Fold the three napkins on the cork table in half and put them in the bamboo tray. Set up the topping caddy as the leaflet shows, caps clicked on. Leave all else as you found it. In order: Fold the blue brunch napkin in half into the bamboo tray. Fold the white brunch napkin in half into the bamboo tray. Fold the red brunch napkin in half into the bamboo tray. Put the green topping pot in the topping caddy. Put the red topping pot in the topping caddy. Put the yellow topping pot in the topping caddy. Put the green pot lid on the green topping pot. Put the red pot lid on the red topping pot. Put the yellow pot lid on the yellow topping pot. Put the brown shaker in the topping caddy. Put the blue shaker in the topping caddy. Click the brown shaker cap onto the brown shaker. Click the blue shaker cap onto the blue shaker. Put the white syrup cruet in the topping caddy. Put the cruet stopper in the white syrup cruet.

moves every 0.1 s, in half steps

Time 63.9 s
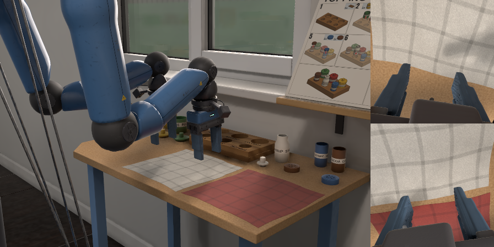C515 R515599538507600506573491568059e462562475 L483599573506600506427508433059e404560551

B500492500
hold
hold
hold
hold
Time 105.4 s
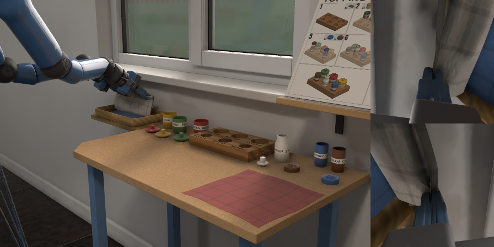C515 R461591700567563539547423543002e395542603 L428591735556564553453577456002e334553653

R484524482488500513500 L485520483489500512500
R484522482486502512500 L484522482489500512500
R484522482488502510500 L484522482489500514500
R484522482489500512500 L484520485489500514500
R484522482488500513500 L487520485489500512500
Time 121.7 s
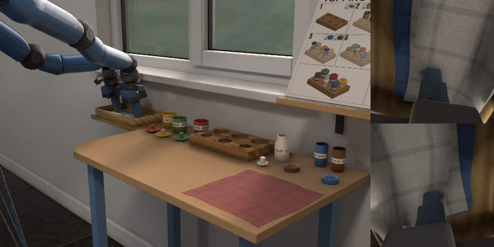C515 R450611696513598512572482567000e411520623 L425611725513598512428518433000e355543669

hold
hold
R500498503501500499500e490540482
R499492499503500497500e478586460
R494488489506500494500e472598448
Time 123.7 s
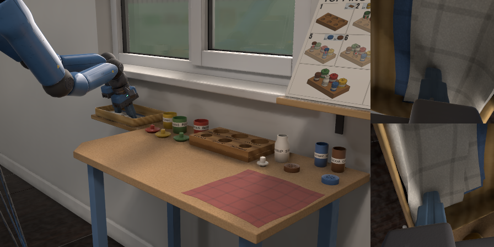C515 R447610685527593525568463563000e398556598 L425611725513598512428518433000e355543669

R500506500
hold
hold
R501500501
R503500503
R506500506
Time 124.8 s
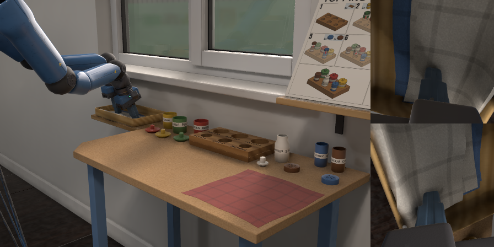C515 R449611687527593526568463563000e400554600 L425611725513598512428518433000e355543669

R506498506
R504498504
hold
hold
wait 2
R501500501
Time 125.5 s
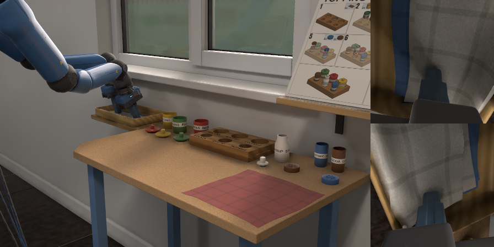C515 R451611688527593526568462563000e400553601 L425611725513598512428518433000e355543669

R503500506
R504498507
R506498508
R507498510
R507498510
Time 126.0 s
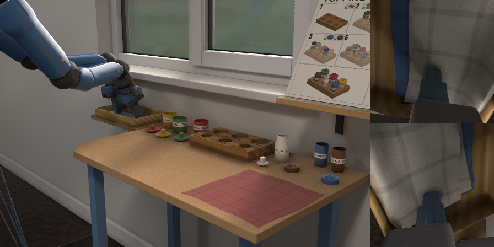C515 R452611691527593526568462563000e402551603 L425611725513598512428518433000e355543669

R506500508
R506498508
R506498506
R504500504
hold
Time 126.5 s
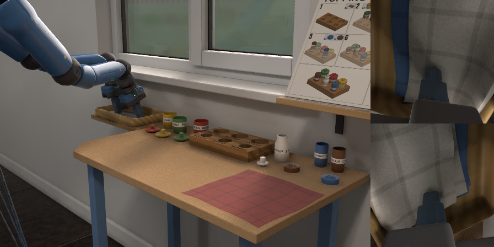C515 R454611693527593526568463563000e403548606 L425611725513598512428518433000e355543669

hold
hold
R499494499497500503500 L499494499501500499500
R497490497494500506500 L494488497506500494500
R494486494493500507500 L491484495508500491500
R490484490493500507500 L487482493508500488500
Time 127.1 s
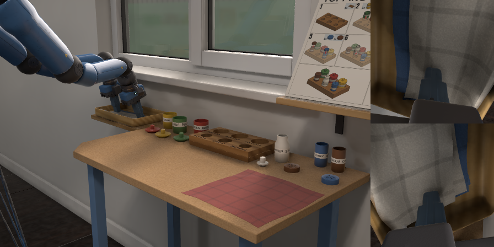C515 R453609692524594522569467564000e404546607 L424609725517597516429523434000e351548666

R490486490496500504500 L484484490508500488500
R488492489 L481490488508500491500
R484496485503500497500 L478494485508500491500
R481496482507500493500 L476496482507500493500
R481498482507500493500 L477498484506500494500
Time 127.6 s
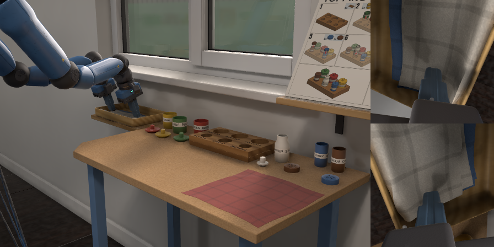C515 R449607688525594523569466564000e401552602 L418607721525594523431534436000e341559658

R486498486506500494500 L481498488504500496500
R491502492 L490502493
R496508496501500499500 L496508496
R499512499 L497514497
R500516500 L499516499
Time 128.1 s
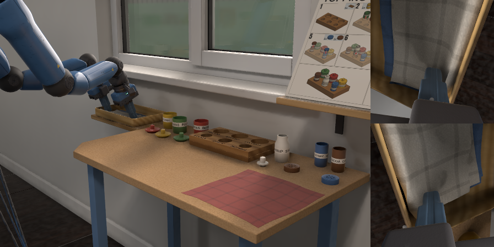C515 R447608686527593526568462563000e398556598 L416608719527593525432537437000e337562655

R500514500 L500514500
R499510499 L499510499
R499506499 L499506499
hold
hold
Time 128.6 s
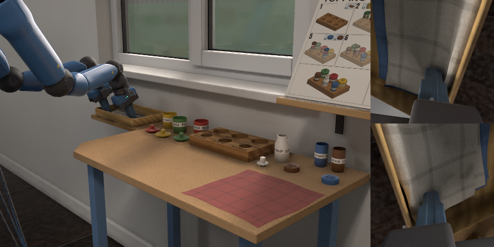C515 R447611686527593526568462563000e398556598 L415611719527593525432537437000e337562655

hold
R501500501 L501498501
R504500504 L504498504
R506498506 L507500507501500499500
R507498507 L509500508
R509500508 L507500507
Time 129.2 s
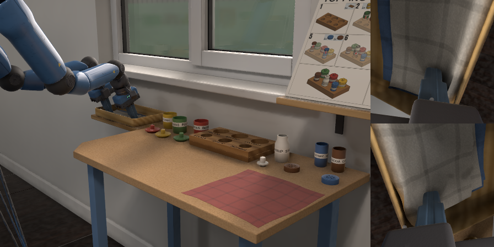C515 R448611688527593526568462563000e399555600 L417611721528593525432537437000e338561656

R507500507 L507498507
R507500507 L509498508
R506498508 L509498508
R504498507 L507500507503498500500
R504500504 L504500504
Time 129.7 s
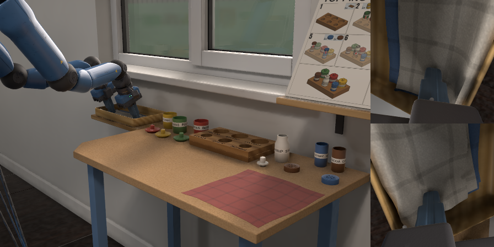C515 R450611690527593526568462563000e400552602 L419611723527593526432538437000e340559658

L503500500500500500500
hold
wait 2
L499502499
L499506499
L500508500
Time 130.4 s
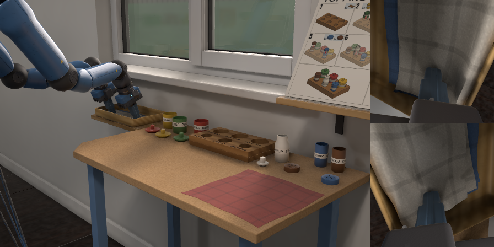C515 R450611690527593526568462563000e401552602 L419611723527593526432538437000e341559658

L500508500
hold
hold
hold
L503508503
L506508506
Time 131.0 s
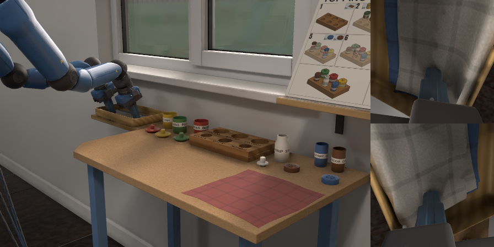C515 R450611690527593526568462563000e400552602 L420611723528592526433538437000e341559658

L507508504
L507508504
L509508505
L509508505
L507508504
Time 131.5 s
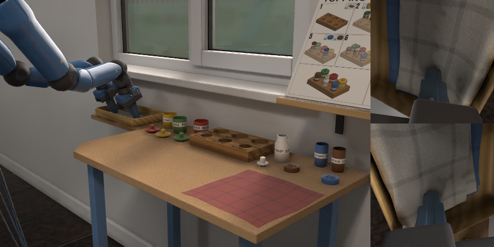C515 R450611690528593526568462563000e400552602 L422611724528592526432538437000e343557659

L507508507
L507508507
L507508504
L506508503
L501508501
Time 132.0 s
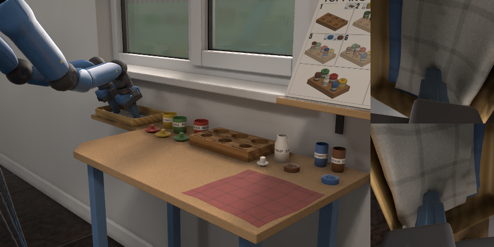C515 R450611690528593526568462563000e401552602 L424611726528592526433538437000e345555661

hold
hold
R501494501 L499500499
R500486500 L497490497
R499474499 L497474494
R496460493499500501510 L495458487499502501510
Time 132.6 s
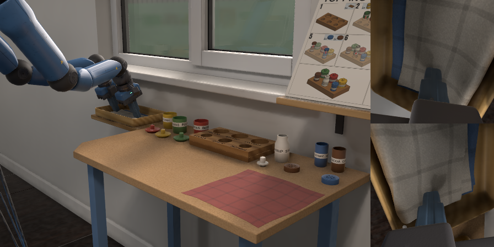C515 R450606690527593526568463563000e400552602 L423607725527593526432538437000e344556660

R490446479 L488444469
R485440464500500500520 L482438452500500500520
R482456450 L480454437
R482476441499500501529 L480476428499500501529
R484492432 L480492426497500503500
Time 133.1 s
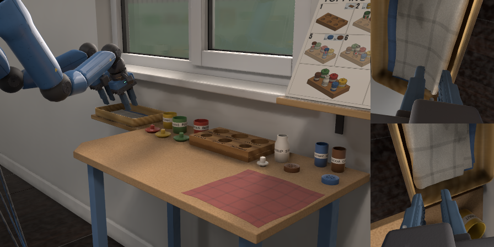C515 R446595677527593525568463563029e397559594 L418596709527593525432537437028e339562652

R487500430496500502512 L482500423496500504515
R490504424493500504500 L482504420494500506500
R492504415493500507509 L484504418493500507509
R493504408492500509500 L485504414492500509500
R496506402490500510508 L485504408490500510508
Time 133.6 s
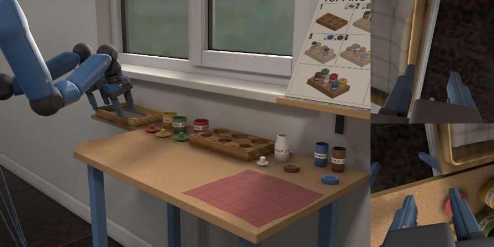C515 R443596654521596520570471565052e393567579 L414597686521596520430529435053e334567643

R499508400489500512500 L486506407490500510500
R502508397489500512504 L488506408489500512504
R502506414490500510500 L490508424489500509500
R503506436493500507500 L493506446492500506500
R501504467494500503500 L496504472
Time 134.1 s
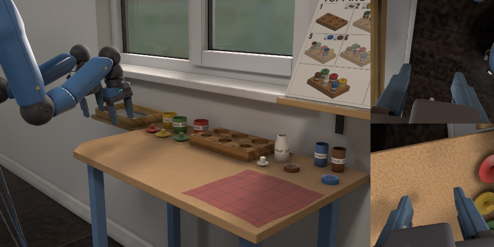C515 R443597631513598513572482567058e390571567 L411598666513598512428518433058e332568636

R500502492
R500500500 L499500501499500501500
hold
R500500500
hold
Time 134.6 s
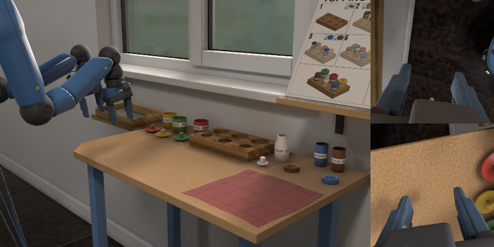C515 R443597631513599511572483567058e390571567 L411598666512599511428517433058e332568636

hold
B500498500
B500495500
B500491500
B499486500
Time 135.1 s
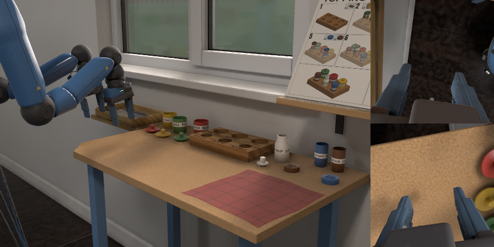C515 R445597630513599511572483567058e391571565 L412598664513599511428517433058e333568635

B499481500
B498476500
B498472500
B498469500
B498465500
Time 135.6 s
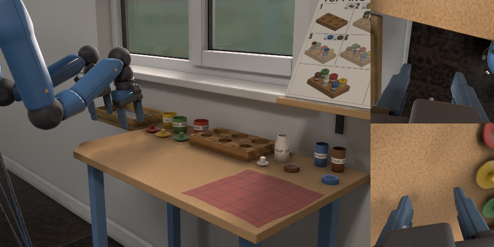C515 R455597617513598511572483567058e400571554 L422598652513599511428517433058e342568624

B498461499
B498457499
B497454500
B497450500
B497448500
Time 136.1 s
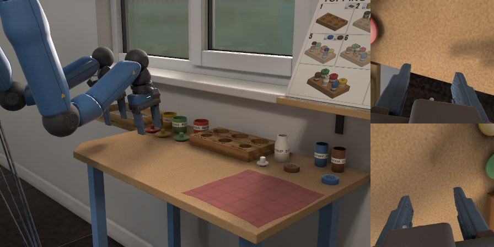C515 R471597597513598511572483567058e416571535 L439598632513599511428517433058e358568605

B497446500
B497444500
B497441499
B497440499
B496439500
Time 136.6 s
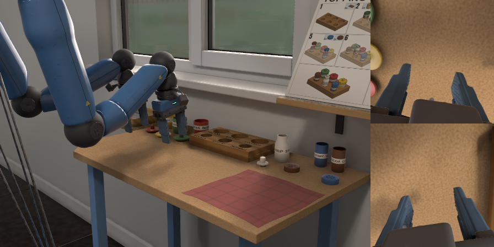C515 R490597575513599511572483567058e437571511 L458598610513599511428517433058e379568581

B496439500
B496438500
B497438500
B497438500
B497440499
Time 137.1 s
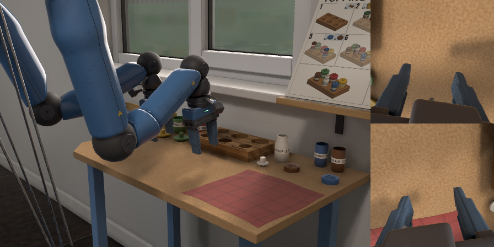C515 R515598546513599511572483567058e459571484 L483598580513599511428517433058e401568554

B496440499
B496442500
B497443500
B497446500
B497448500
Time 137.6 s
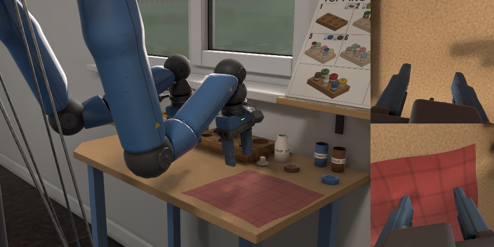C515 R536598521513599511572483567058e480571459 L503598556513599511428517433058e422568529

B497451500
B497454499
B497457499
B498460500
B498465500
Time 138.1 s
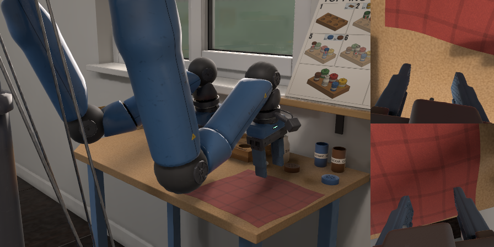C515 R551597502513598512572483567058e496571440 L519598537513599511428517433058e439568510

B498469500
B499473500
B499477500
B499481500
B499486500
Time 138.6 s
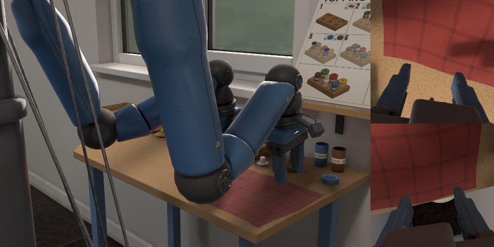C515 R560598492513599511572483567058e506571428 L528598527512599511428517433058e448568498

B499491500
B500495500
hold
hold
hold
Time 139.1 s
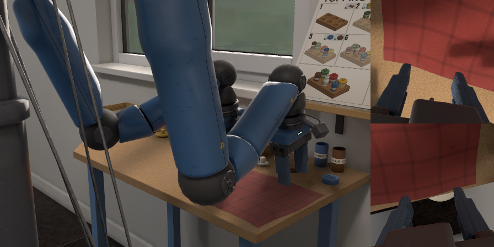C515 R561598491513599511572483567058e507571427 L529598525513599511428517433058e450568497

hold
hold
R497508497497500503500 L497508497499500501500
R494520495496500504497 L496520496496500504497
R491532492493500507500 L494530495492500509500
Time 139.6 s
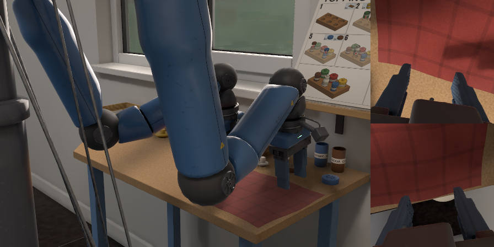C515 R560600490511599510572485567058e507571426 L528601525511599510427515433058e449568497

R488542489490500510500 L494536492490500510500
R488544486490500510500 L494540492490500510497
R488542486492500512500 L493540493490498510500
R488534489493500510500 L493532493492498509500
R493522493495500506500 L497522494495500506500
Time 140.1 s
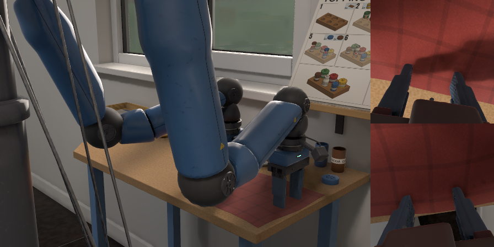C515 R557611487501600502573498568055e507571426 L526611523501600501427501432054e451567498

R496510496
R499502499499500501497 L499502499
R499500499500500500497
hold
hold
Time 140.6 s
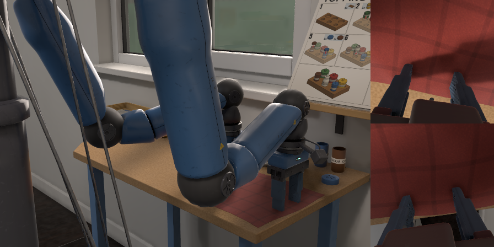C515 R557613486500600500573500568055e507571426 L526612522500600500427500432054e451567498

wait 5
R500500503 L499500501
hold
hold
hold
R499502499 L500502500
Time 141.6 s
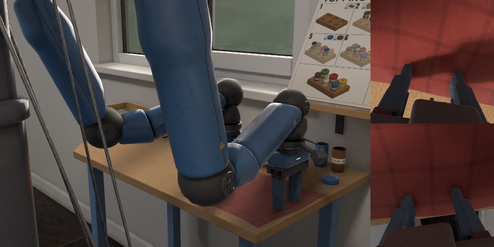C515 R557613487500600500573500568052e507571426 L526613523500600500427500432054e451567498

R499508499 L500506500
R500512500 L500510500
R500512500 L500512500
L500512500500500500497
R500510500 L500510500500500500496
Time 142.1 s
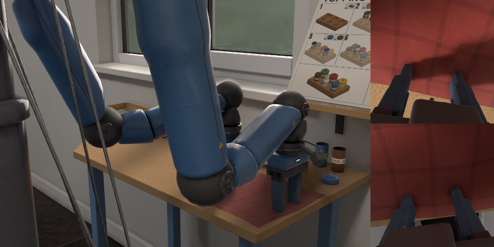C515 R557613486500600500573500568052e507571426 L526614523500600500427500432054e451567498

R500508500 L500508500500500500508
hold
L500506500
R500506500
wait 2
R500506500500500500490 L500506500500500500490
R500506500500500500490 L500506500500500500490
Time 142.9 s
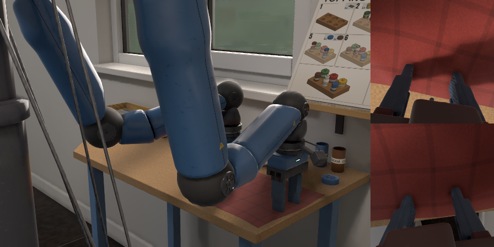C515 R557613486500600500573500568052e507571426 L526614523500600500427500432052e451567498

R500506500500500500490 L500506500500500500490
L500508500
R501506501
hold
R501506501500500500490 L500506500500500500490
R501506501500500500490 L500506500500500500490
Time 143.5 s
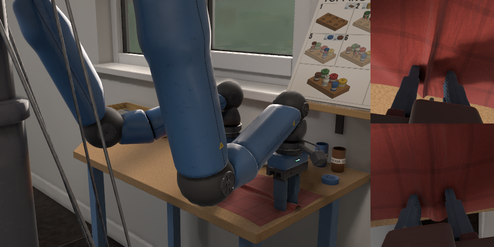C515 R557613486500600500573500568033e507571426 L526614523500600500427500432033e451567498

hold
L500508500
R500506500501500501490 L501508501500500500490
R500506500501500501490 L501508501500500500490
R501506501500500500500 L500506500500500500490
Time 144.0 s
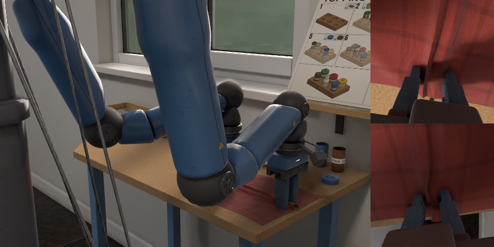C515 R557613486500600500573500568023e507571426 L526614523500600500427500432033e451567498

R501506501500500500503
L501508501
hold
R501508501500500500490 L500508503500500500490
R500508500500500500490 L500508503500500500490
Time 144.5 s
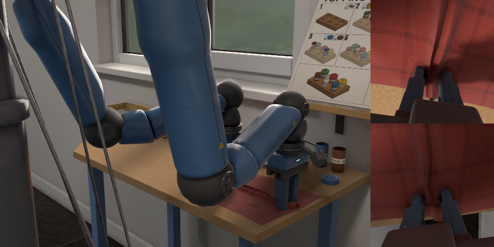C515 R557613486500600500573500568026e507571426 L526614523500600500427500432023e451567498

L500508503500500500490
R500506500
L500508500500500500503
hold
R503506500500500500492 L500506500500500500493
